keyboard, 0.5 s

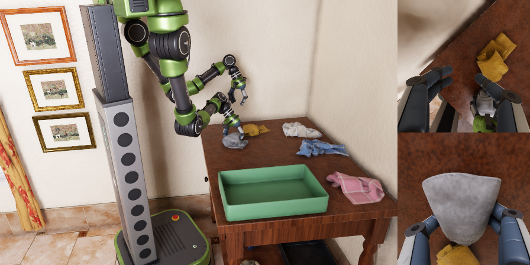R 155 760 1454, 10 99 -6, -85 11 51, 42, tips 0 -30 146, 12 29 146, -12 29 147. L 194 610 1652, -2 99 11, 75 8 -65, 40, tips 0 29 146, 12 -28 147, -12 -28 146. Base. Camera 1542, -2 43 90, 100 5 0

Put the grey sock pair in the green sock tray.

R> r3 s1 x42 thumb 0 35 -13 index 0 -29 -9 middle 0 -30 -9 L> x1
